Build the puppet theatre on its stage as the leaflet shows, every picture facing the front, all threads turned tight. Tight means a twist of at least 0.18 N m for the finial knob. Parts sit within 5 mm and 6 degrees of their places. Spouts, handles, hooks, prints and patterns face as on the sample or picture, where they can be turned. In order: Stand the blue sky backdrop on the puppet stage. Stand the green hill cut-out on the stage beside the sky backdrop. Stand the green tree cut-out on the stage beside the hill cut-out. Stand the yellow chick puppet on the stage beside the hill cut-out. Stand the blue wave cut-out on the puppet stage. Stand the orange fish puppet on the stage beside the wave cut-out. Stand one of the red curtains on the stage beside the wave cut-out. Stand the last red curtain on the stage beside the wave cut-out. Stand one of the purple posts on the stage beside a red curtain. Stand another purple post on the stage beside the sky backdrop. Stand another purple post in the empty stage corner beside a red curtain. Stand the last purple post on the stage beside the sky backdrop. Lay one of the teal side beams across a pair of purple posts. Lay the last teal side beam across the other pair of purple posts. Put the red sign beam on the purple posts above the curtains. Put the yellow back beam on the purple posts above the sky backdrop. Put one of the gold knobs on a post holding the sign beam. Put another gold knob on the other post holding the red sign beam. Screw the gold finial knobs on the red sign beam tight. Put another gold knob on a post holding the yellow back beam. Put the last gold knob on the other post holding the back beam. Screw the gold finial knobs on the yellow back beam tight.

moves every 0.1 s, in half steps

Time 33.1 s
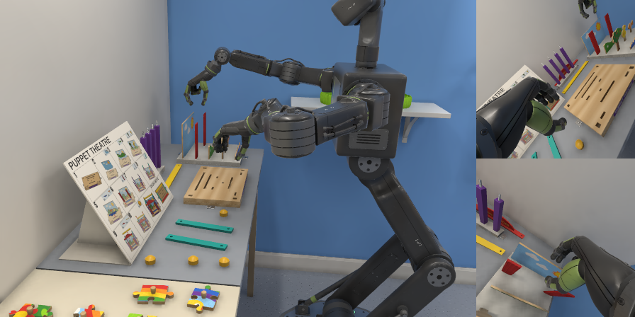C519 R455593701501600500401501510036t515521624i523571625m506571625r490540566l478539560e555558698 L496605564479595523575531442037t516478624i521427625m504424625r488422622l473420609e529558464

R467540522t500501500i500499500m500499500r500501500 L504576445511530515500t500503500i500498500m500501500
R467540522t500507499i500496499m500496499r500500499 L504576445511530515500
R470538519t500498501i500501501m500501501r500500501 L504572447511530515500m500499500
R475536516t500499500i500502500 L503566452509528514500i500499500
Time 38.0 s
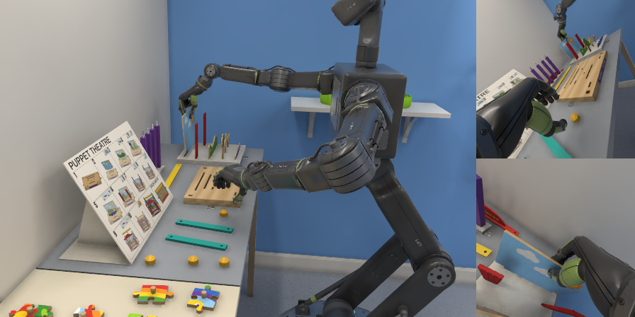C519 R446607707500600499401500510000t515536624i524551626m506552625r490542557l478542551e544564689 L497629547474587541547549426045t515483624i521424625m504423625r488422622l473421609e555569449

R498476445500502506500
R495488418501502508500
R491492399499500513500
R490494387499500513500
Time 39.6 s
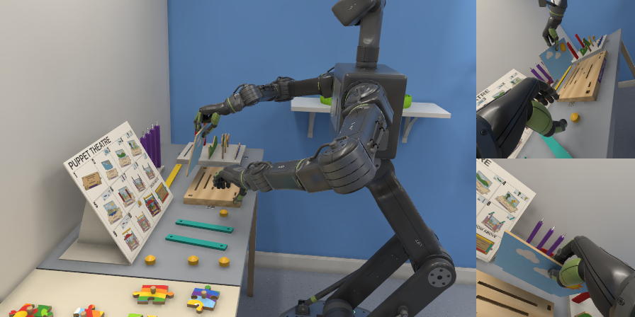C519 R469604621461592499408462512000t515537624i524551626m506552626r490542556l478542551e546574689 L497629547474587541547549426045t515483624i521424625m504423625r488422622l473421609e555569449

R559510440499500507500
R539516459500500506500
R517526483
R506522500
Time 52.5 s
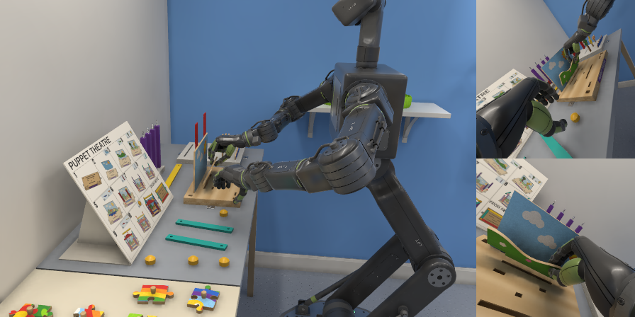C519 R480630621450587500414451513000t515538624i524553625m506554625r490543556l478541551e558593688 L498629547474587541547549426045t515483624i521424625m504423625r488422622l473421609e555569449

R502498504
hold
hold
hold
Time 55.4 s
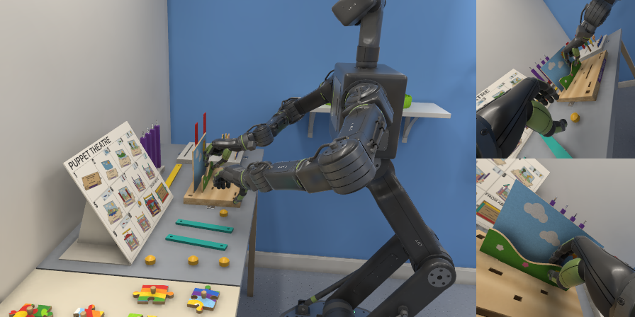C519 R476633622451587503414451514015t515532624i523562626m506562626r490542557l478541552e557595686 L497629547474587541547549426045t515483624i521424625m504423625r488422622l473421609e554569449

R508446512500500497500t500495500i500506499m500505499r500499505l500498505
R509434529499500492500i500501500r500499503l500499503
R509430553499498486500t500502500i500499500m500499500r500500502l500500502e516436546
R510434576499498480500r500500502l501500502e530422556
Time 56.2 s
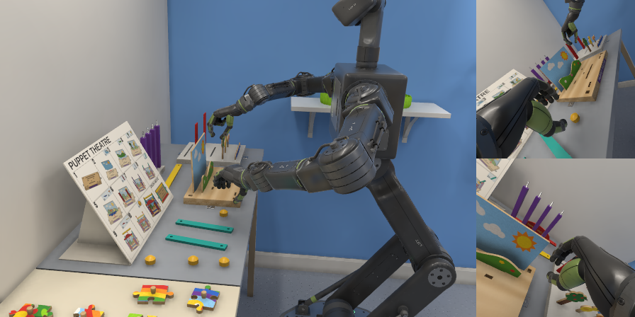C519 R481613654476597501404476512020t515530624i523565625m506564625r490541564l479539558e571571704 L498629547474587541547549426045t515483624i521424625m504423625r488422622l473421609e555569449

R514496611498498472500r500500502l500500502
R514500608498498472500
R512504598500496476500r500499501
R511510582499496480500
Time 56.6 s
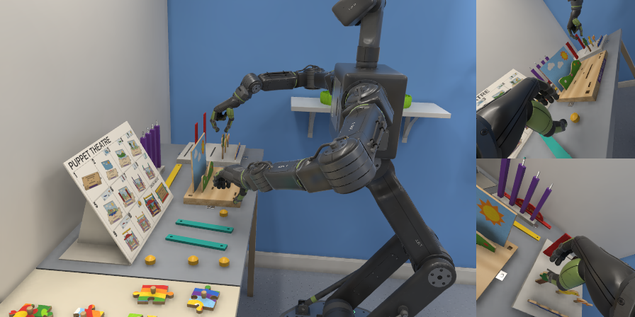C519 R484614677496600500401496510020t515530624i523565625m506564625r490540566l478539560e580564707 L498629547474587541547549426045t515483624i521424625m504423625r488422622l473421609e554569449

R509530548501500487500
R504544517501500496500
R501544501
R501532499
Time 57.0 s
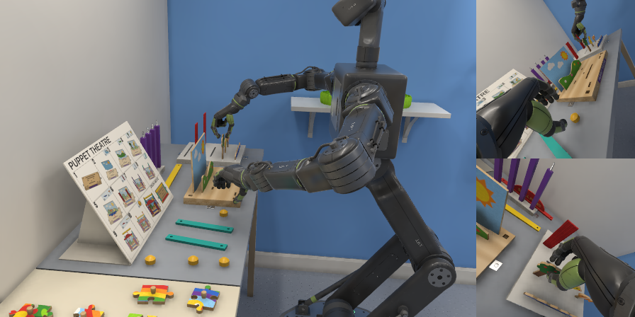C519 R485623681500600500401500510020t515530624i523565625m506564625r490540566l478539560e581565707 L498629547474587541547549426045t515483624i521424625m504423625r488422622l473421609e554569449

R501516499
hold
hold
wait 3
R503498497
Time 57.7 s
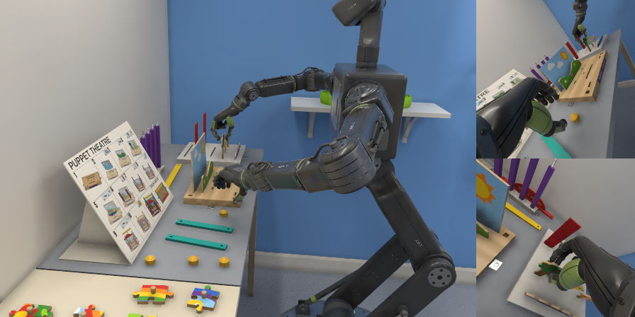C519 R485624681500600500401500510020t515530624i523565625m506564625r490540566l478539560e581566707 L498629547474587541547549426045t515483624i521424625m504423625r488422622l473421609e554569449

hold
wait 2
Rt500504500i500496500m500495500
hold
Ri500496500m500495500
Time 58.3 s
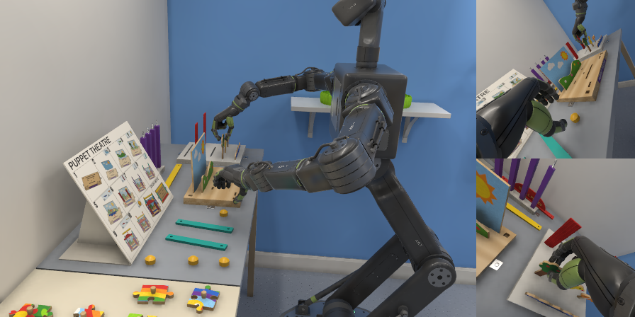C519 R485624681500600500401500510014t515532624i523562625m506561626r490540566l478539560e581566707 L498629547474587541547549426045t515483624i521424625m504423625r488422622l473421609e554569449

Rt500503500i500495500m500494500
Rt500503500m500495500
Ri500495500m500494500
Rt500503501i500495500m500495500
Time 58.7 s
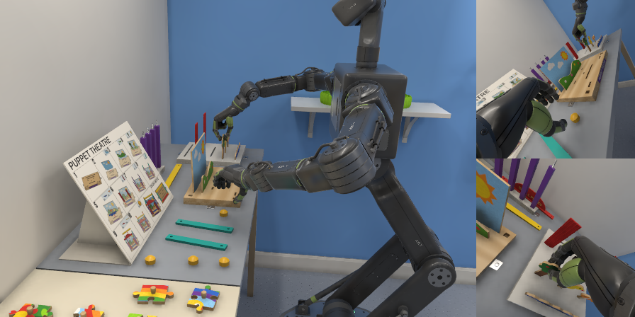C519 R485624681500600500401500510005t515536624i523557625m507555626r490540566l478539560e581566707 L498629547474587541547549426045t515483624i521424625m504423625r488422622l473421609e554569449

Rt500503500i500495500
Rt500501500i500497500m500498499
Rt501507498i500498499m499496498l500500499
Rt501513495i499496497m499493496r500500497l501500497
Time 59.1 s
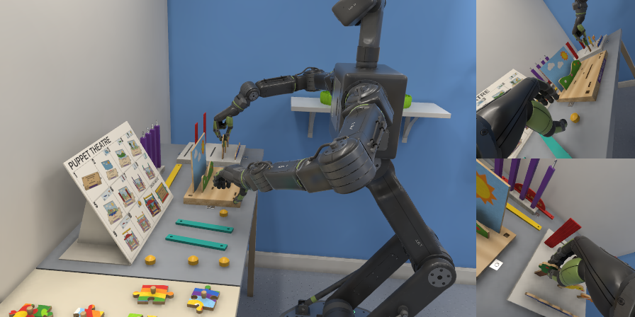C519 R485624681500600500401500510002t515535625i524553626m507553626r490540566l478539559e581566707 L498629547474587541547549426045t515483624i521424625m504423625r488422622l473421609e554569449

Rt502517494i498495497m499492496
Rt501515494r500500497l501501497
Rt501515495i499493498m499491496r500500497l501501497
Ri499493498
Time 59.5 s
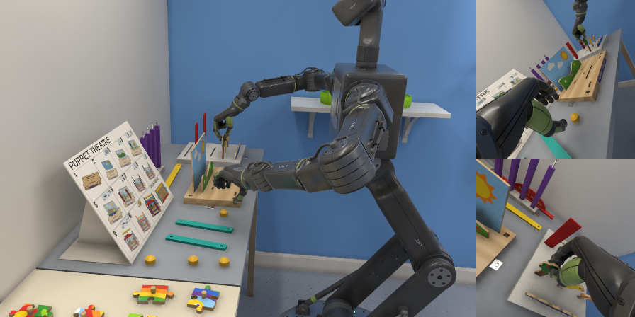C519 R485624681500600500401500510000t515538624i523553625m506553626r490540562l479540556e581566707 L498629547474587541547549426045t515483624i521424625m504423625r488422622l473421609e554569449

Rr500500497l500500498
hold
R501490499t502516494r500501497l500500498
R501474499
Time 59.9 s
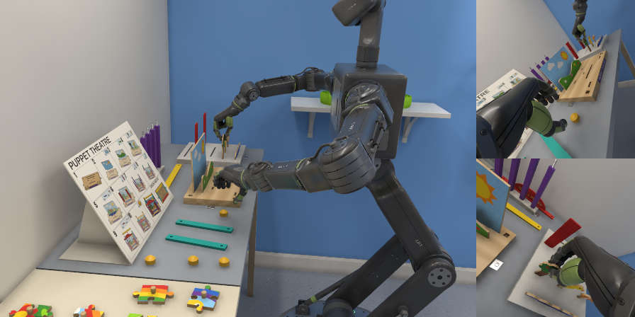C519 R485624681500600500401500510000t515537624i523553625m506552626r490540559l479540553e581566707 L498629547474587541547549426045t515483624i521424625m504423625r488422622l473421609e554569449

R501464493
R502462483500500503500m500491495r499501499l500501499
R503468457499500507500
R507484429498502511500
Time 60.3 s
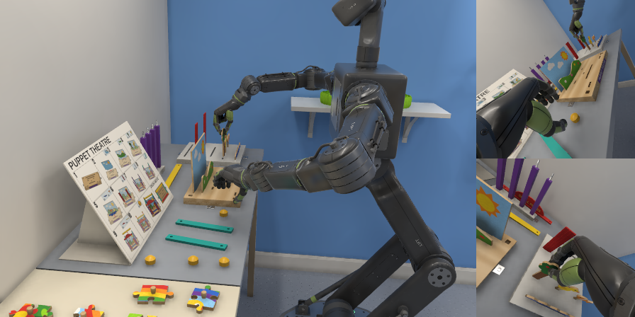C519 R485616677497600500401497510000t515537624i523553625m507552626r490541557l479541552e581565707 L498629547474587541547549426045t515483624i521424625m504423625r488422622l473421609e554569449

R511496406498502514500t501515494r500501499l500501499e484506497
R513498394498502517500
R511496387497500519500
R513498386497500519500
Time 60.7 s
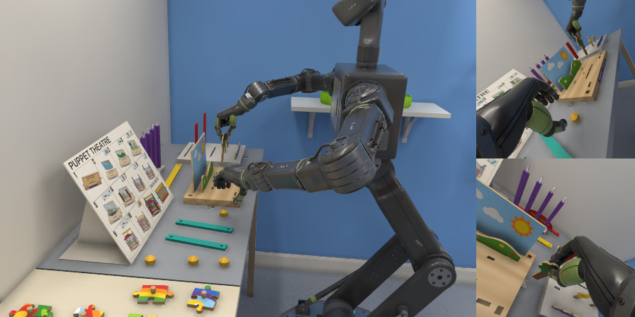C519 R487616654484599498402485511000t516537624i523553625m507552626r490542556l478542551e575568705 L498629547474587541547549426045t515483624i521424625m504423625r488422622l473421609e554569449

R513496389496502520500
R513496389496502520500
R513496389498502520500e429552453
R513498389498500520500e426552442
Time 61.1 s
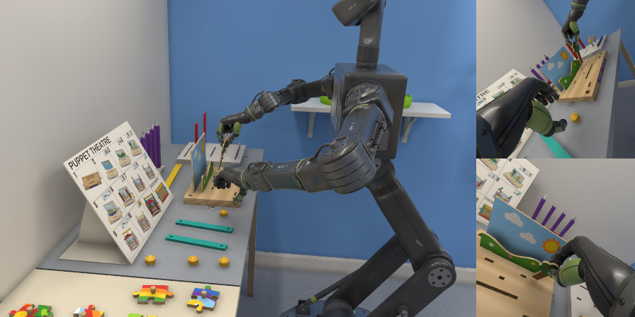C519 R489615629469595496406470513000t516537624i523553625m507552626r490542556l478542551e561579697 L498629547474587541547549426045t515483624i521424625m504423625r488422622l473421609e554569449

R513498389497500519500
R513498391497502519500
R511502403498502517500
R508506419498500514500e456542426
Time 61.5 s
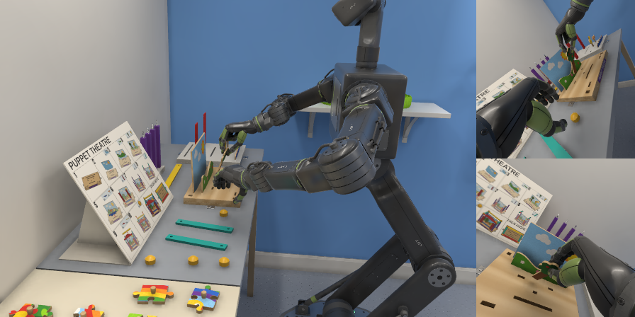C519 R490615605456590494411457515000t516537624i523553625m507552626r490542556l478542551e547592680 L498629547474587541547549426045t515483624i521424625m504423625r488422622l473421609e554569449

R507514447499500510500e474526451
R504524477e494518476
R503522497
R503510503
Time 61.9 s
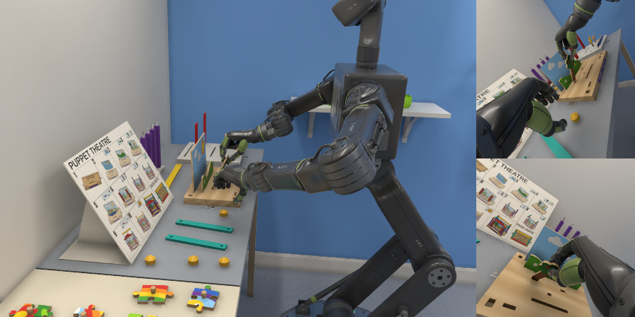C519 R491619598452588494413453515000t516537624i523553625m507552626r490542556l478542551e544597673 L498629547474587541547549426045t515483624i521424625m504423625r488422622l473421609e554569449

hold
hold
hold
hold
R502498504
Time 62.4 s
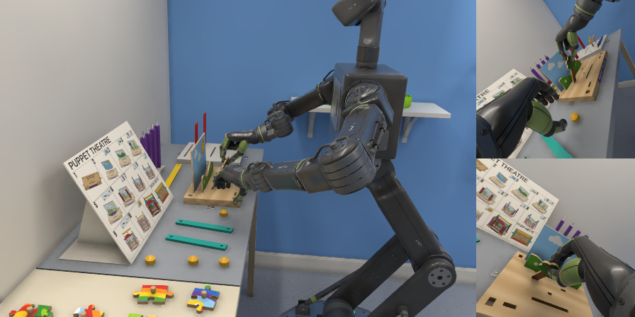C519 R491620598452588494413454515000t516537624i523553625m507552626r490542556l478542551e544597673 L498629547474587541547549426045t515483624i521424625m504423625r488422622l473421609e554569449

hold
hold
hold
R501498501500500506500
R500496503502500510500
